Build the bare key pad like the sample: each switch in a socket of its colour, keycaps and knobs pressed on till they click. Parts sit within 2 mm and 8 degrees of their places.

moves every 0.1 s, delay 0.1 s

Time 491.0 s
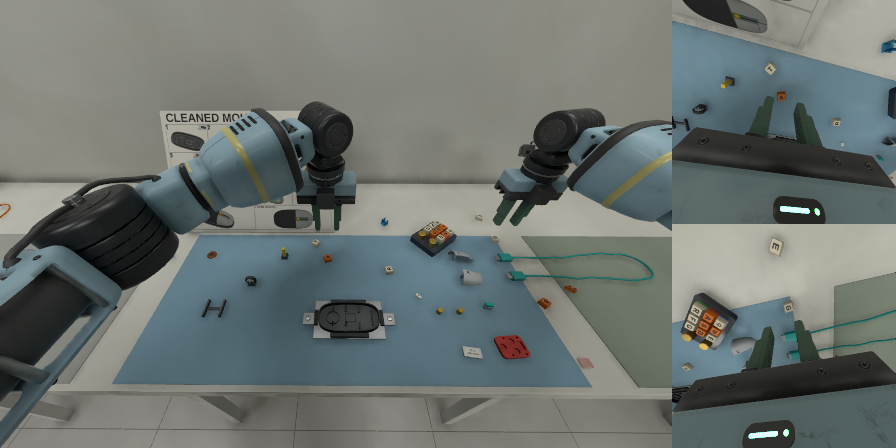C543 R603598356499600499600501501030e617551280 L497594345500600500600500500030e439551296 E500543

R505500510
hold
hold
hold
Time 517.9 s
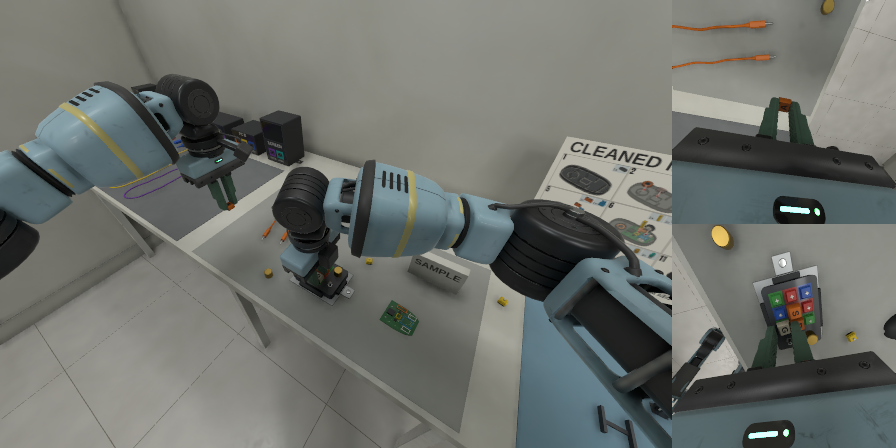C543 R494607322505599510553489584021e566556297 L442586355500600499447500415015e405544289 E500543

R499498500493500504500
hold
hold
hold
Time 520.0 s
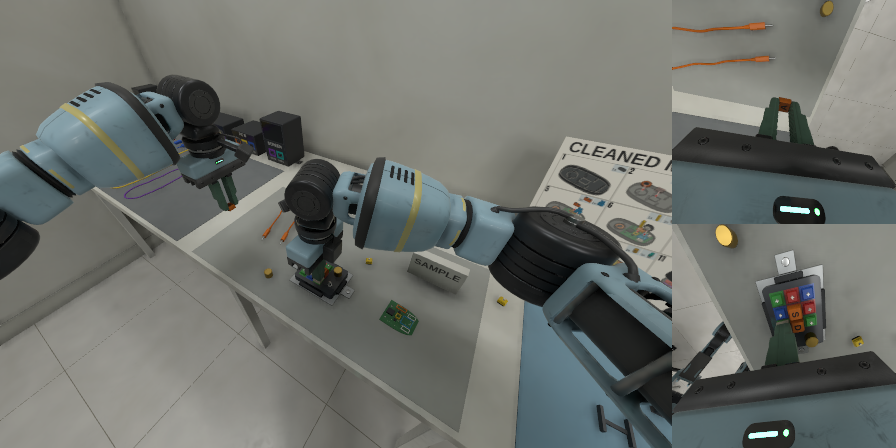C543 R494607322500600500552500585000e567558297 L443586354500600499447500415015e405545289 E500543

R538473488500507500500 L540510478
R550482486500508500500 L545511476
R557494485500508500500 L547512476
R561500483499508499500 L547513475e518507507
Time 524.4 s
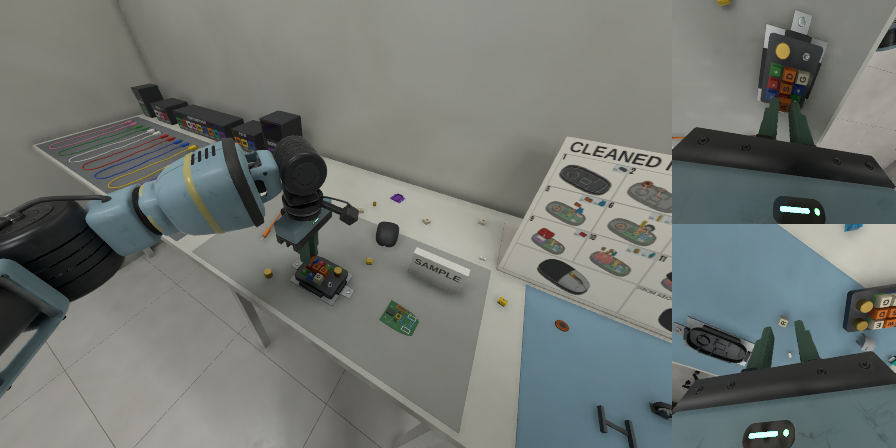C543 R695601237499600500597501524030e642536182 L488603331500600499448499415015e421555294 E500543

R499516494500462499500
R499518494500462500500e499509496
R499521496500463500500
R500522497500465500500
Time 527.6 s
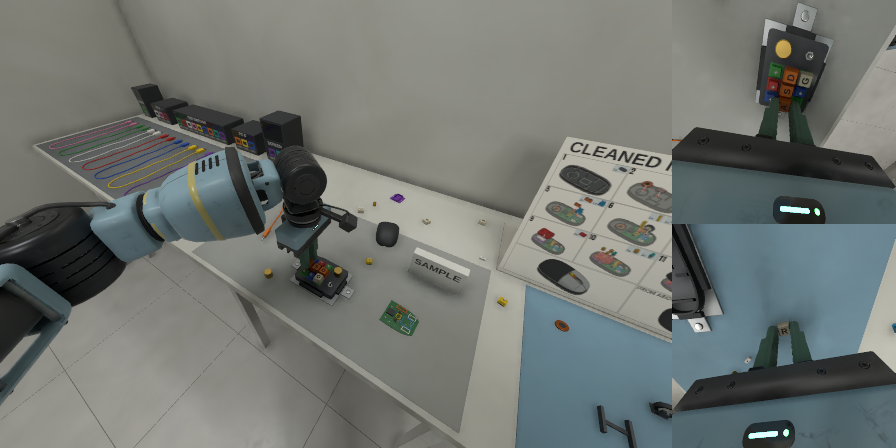C543 R694615234500600500541501591018e642540180 L488606331499600500448500415015e421557294 E500543

hold
R500500500500500500497
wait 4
L501500500501500499500
L501503500
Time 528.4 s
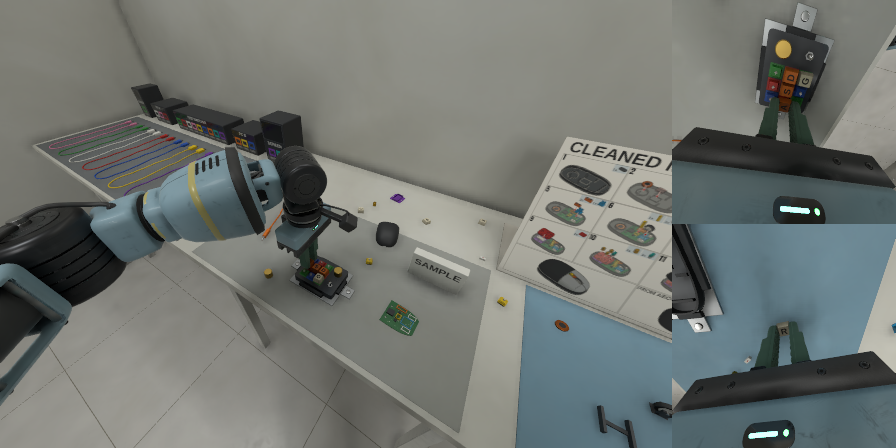C543 R694615234500600500541501591015e642540180 L488606331499600500448500415015e421557294 E500543

L500505500
L499504500
hold
hold
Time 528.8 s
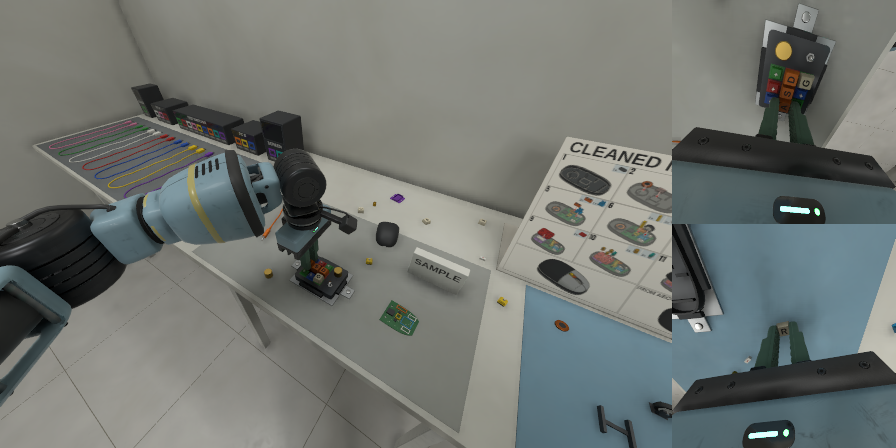C543 R694615234500600500541500591015e642540180 L488607331500600501448501415015e420558294 E500543

hold
hold
L499501501501500503500
L498501501502500505500
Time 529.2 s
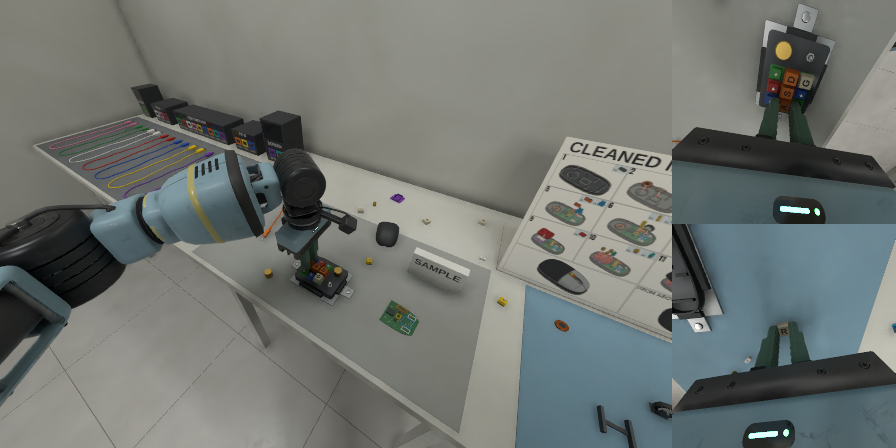C543 R694615234500600500541500591015e642540180 L488607331500600502448501415015e420558294 E500543

L499500500499500503500
L500500499496500500500
L501500499497500496500
L501500500501500495500
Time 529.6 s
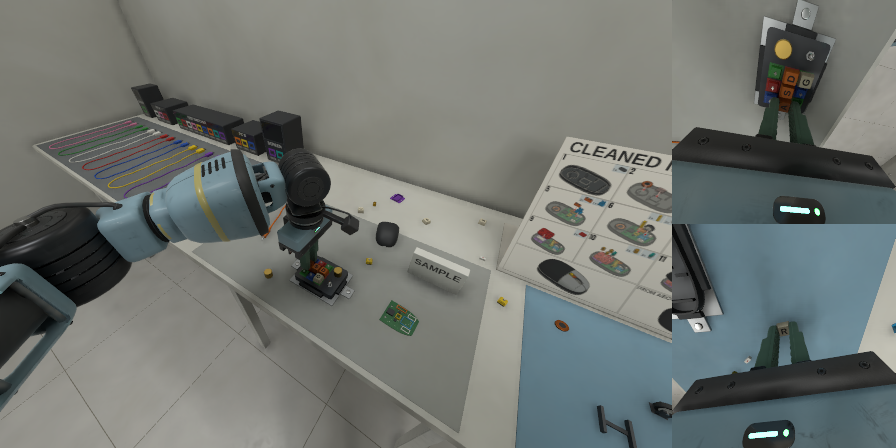C543 R694615234500600500541501591015e642540180 L488607331497600499448498415015e422557294 E500543

L500500501504500497500
L500500501505500500500
L500500500502500502500
L500500500498500502500
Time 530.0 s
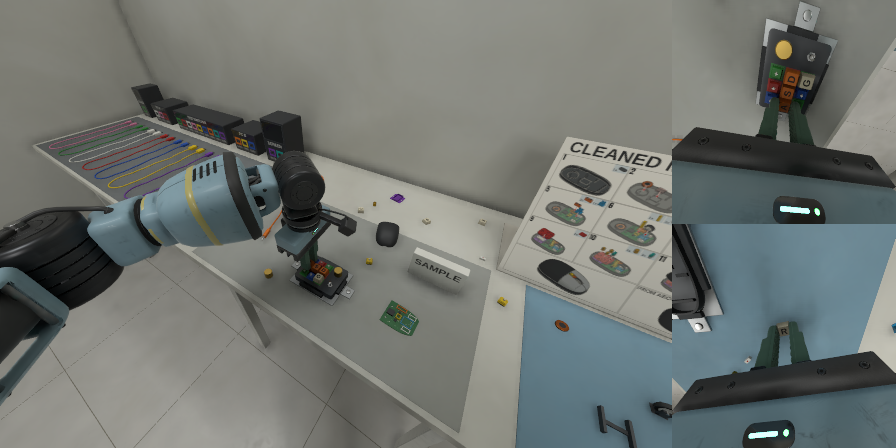C543 R694615234500600500541500591015e642540180 L488607331500600504448504415015e419558293 E500543

hold
hold
hold
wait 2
L500500500500500500505
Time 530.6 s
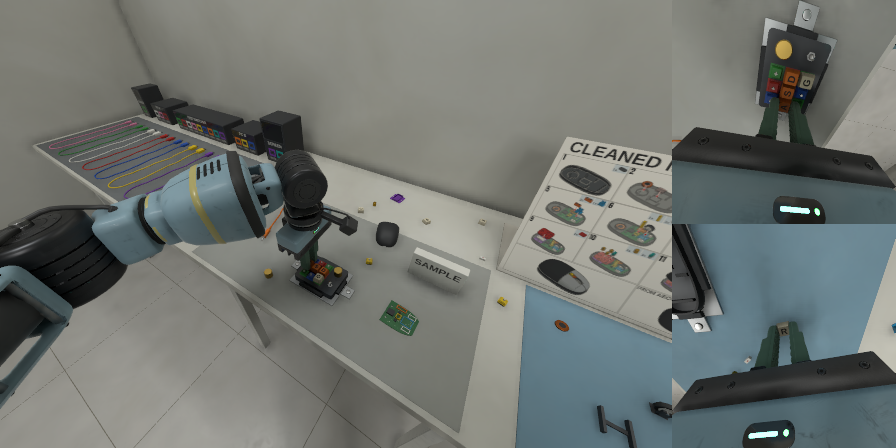C543 R694615234500600500541501591015e642540180 L488607331499600502448501415015e420558294 E500543

hold
hold
hold
L500498500
L501495500499500500500
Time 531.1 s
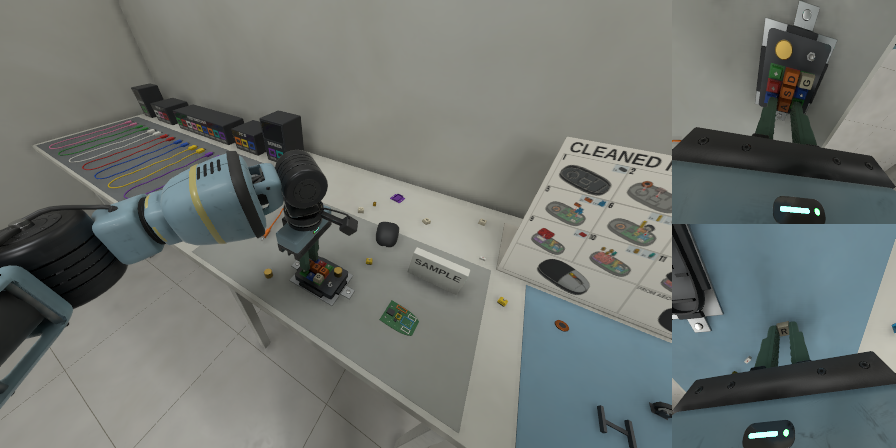C543 R694615234500600500541501591015e642540180 L488607331499600502448501415020e420558294 E500543

L501494499498500499500
L501497499498500499500
hold
L500500500
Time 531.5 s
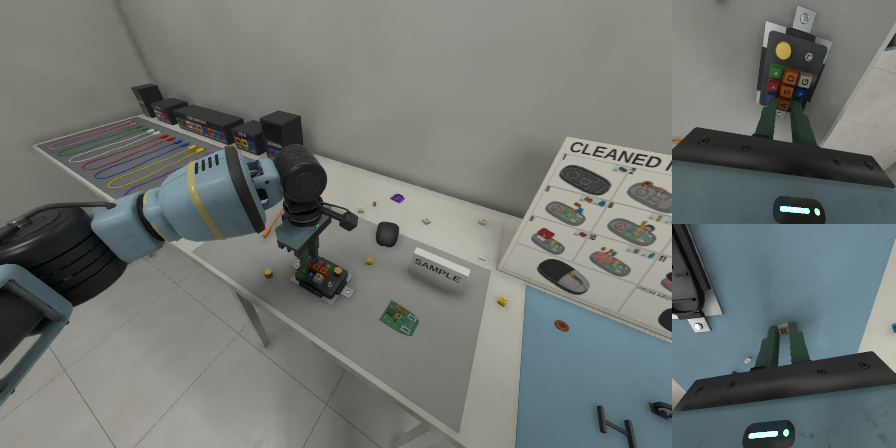C543 R694615234500600500541501591015e642540180 L488605331500600500448500415020e421557294 E500543

L500500500500500500479
hold
hold
hold
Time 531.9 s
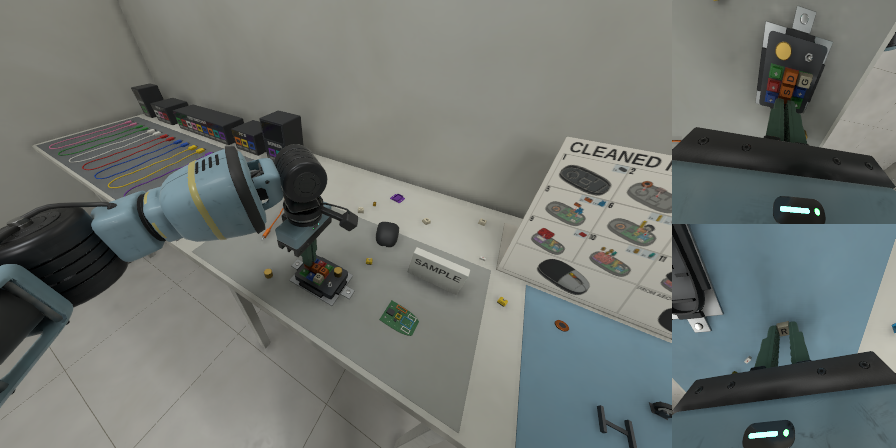C543 R694615234500600500541501591015e642540180 L488605331500600500448500415004e421557294 E500543

hold
L499503500
L499507500
L500509500
L500509500
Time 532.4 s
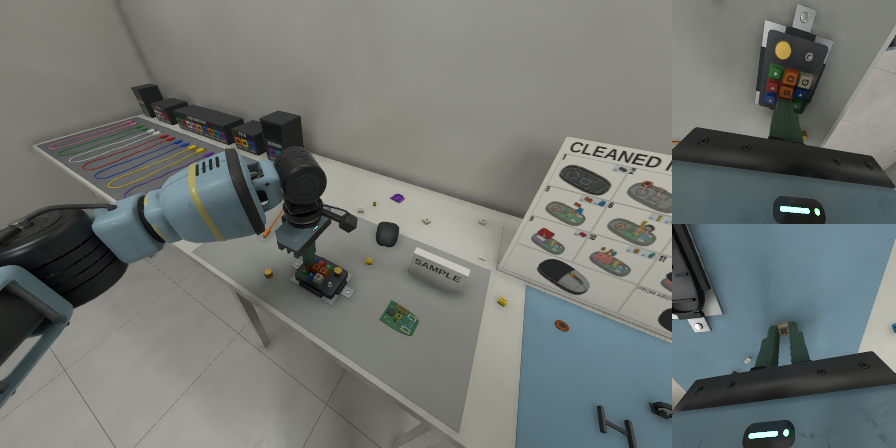C543 R694615234500600500541501591015e642540180 L488606331500600500448500415000e421558294 E500543

L500513500499500500500
L500515500
L500515500
hold
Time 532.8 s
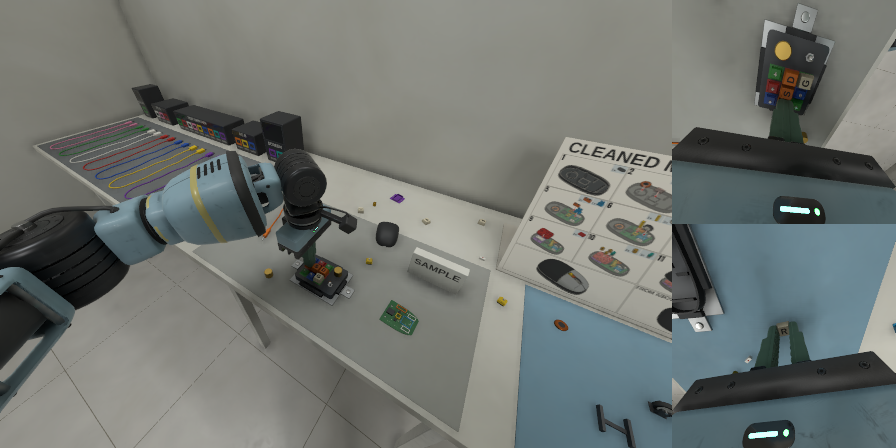C543 R694615234500600500541500591015e642540181 L488607331500600500448500415000e421558294 E500543

hold
R497487503 L497506501
R493473505 L493497501
R483465510500505500500e495493492 L485486501e487490498
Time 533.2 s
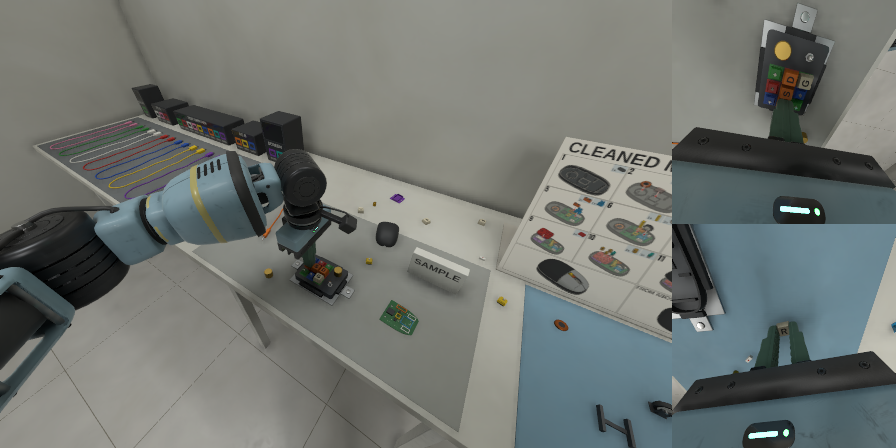C543 R694613234500600500541500591015e642539180 L488607331500600500448500415000e420558294 E500543

R472464516500510500500 L477477501500497500530e481486497
R461476523500512501500 L470480501500482500500e476490494
R452490530500513501500 L464488501500466500500e471496490
R448498534500513501500 L460495501500459500500e469499488
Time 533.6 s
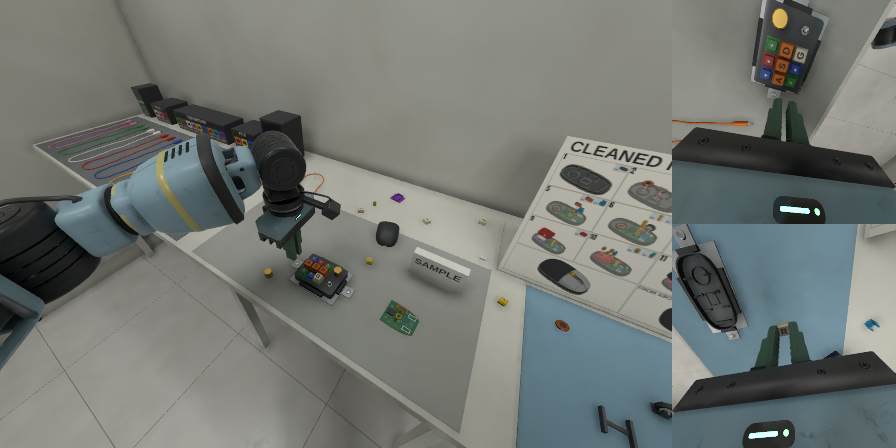C543 R685599239500600500549500587015e640536177 L480600331500600499453499412007e413554292 E500543

R447500534500513501500 L459499501500457500500
R447501534500513501500 L459500501500457500500
R447500534500513501500e509503519 L459499501500458501500
R447501534500513501500e511507526 L459500501500458501500
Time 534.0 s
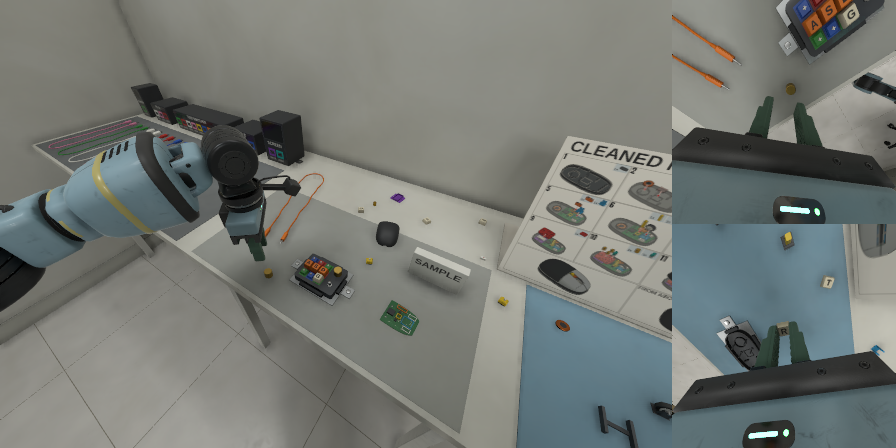C543 R660598255500600500567500574015e642534180 L461598331500600500521500402030e399554286 E500543

R447500534500513501500e512508531 L459500501500458500500
R447501533499513501500 L459501501500458500500
R447500533500513501500 L460500501500458500500
R447501533500513501500 L464500501499457500500
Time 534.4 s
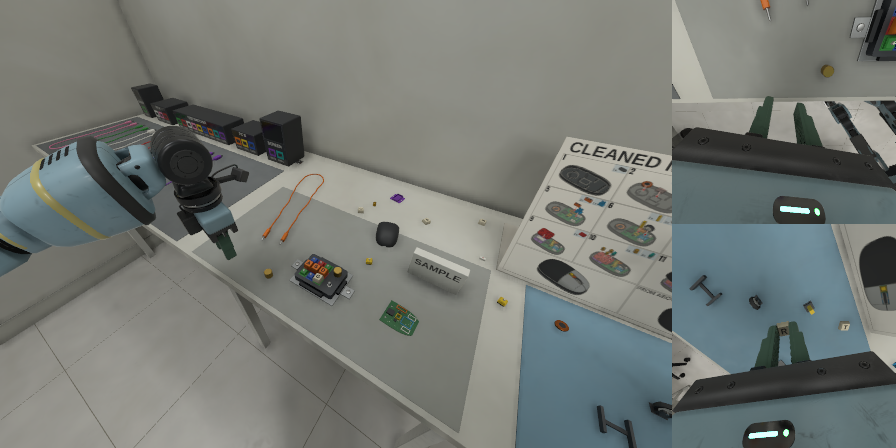C543 R636598270500600500580500560015e647538194 L442598332500600500575500434030e388555278 E500543

R448500534500513500500 L469500501499458500500
R448500534499513500500 L476500501500465501500e489496491
R447501532500513501500 L483501500500474501500
R445500529500513501500 L491500500500485500500
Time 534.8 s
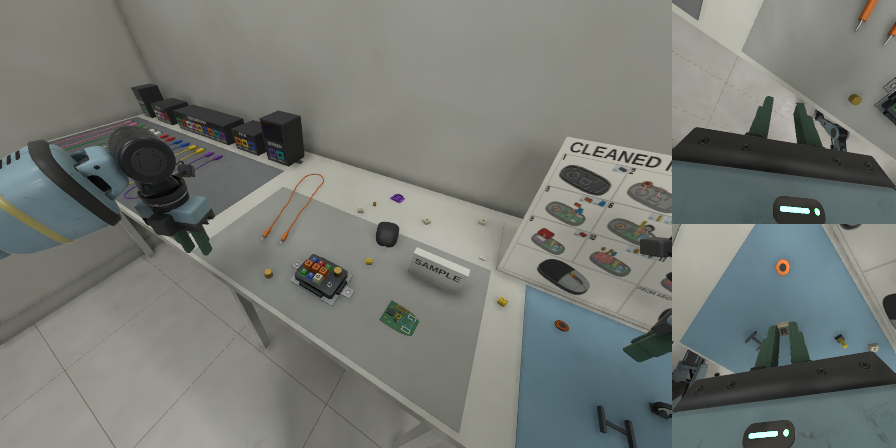C543 R613598285500600499590500543015e649543217 L429598332500600499599500488030e382554272 E500543

R444500525500513501500
R442500523500513500500e483512559
R442500520500513500500e477507559
R441500519499513500500e472508558
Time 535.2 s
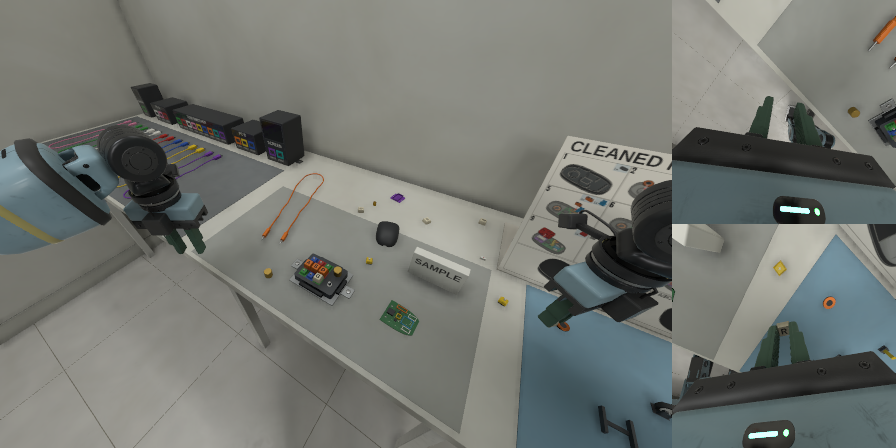C543 R588598296500600500597500525015e644550243 L426598332500600499600500502030e380554271 E500543

R441500519499513501500
R441500520500512501500
R441500519500512500500
R440500519500513500500
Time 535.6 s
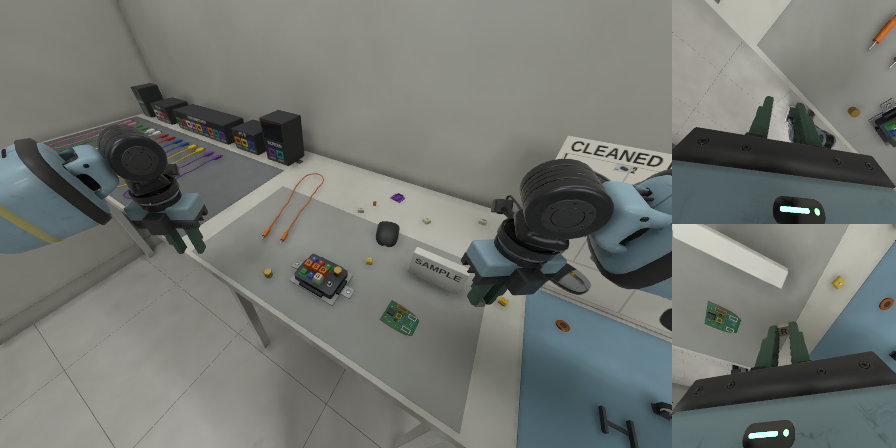C543 R565597304500600499600500508015e629554268 L426597332500600499600500501030e380554271 E500543

R440500519500513501500e450501540
R441500519500513501500
R441500520500512500500
R441500519500512500500
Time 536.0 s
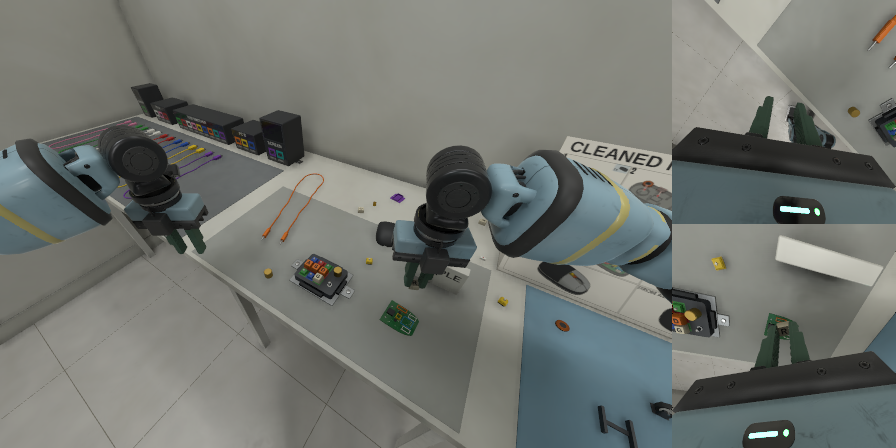C543 R536598313500600499599500486015e607555286 L426598332500600499600500501030e380554271 E500543

R441499519501513501500
R441500520501513501500e444496516
R442500520500512500500e441493512
R447500518500512500500e445494507
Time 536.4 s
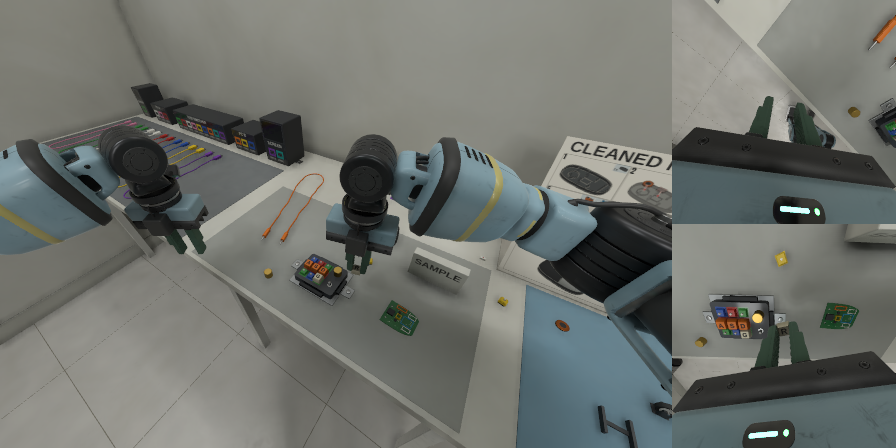C543 R510598322500600499595500468015e582555296 L426598332500600499600500501030e380554271 E500543

R455500515500512500500
R467500512501511501500
R476500509501508501500
R488500505
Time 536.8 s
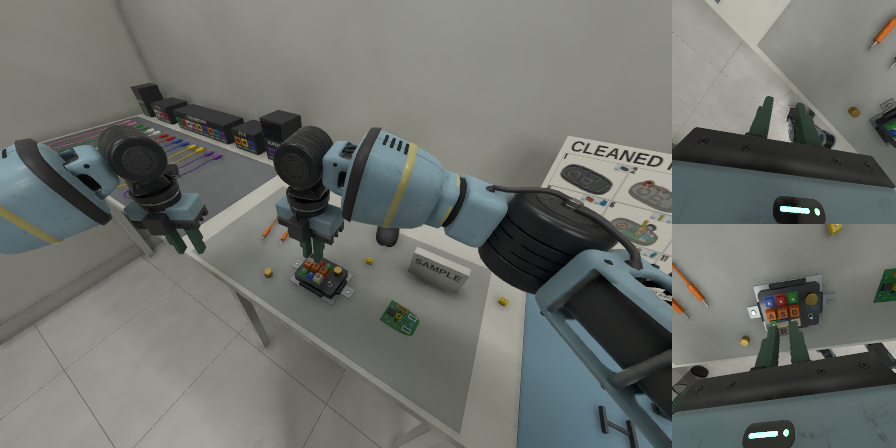C543 R490597328500600499587500451015e560552297 L426598332500600499600500501030e381554271 E500543

R497500502500501500500
R501500501
hold
hold
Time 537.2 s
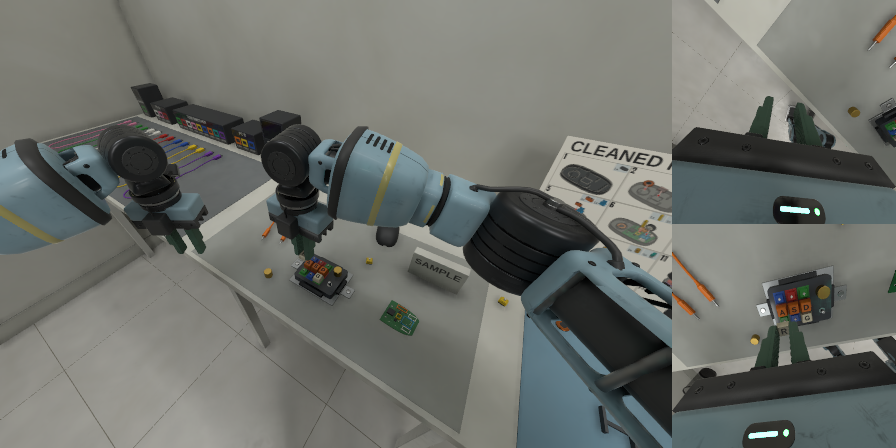C543 R486597329500600499586500448015e556552297 L426598332500600499600500501030e380554271 E500543

hold
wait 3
R498513498 L499500500
R496524495
R497520496
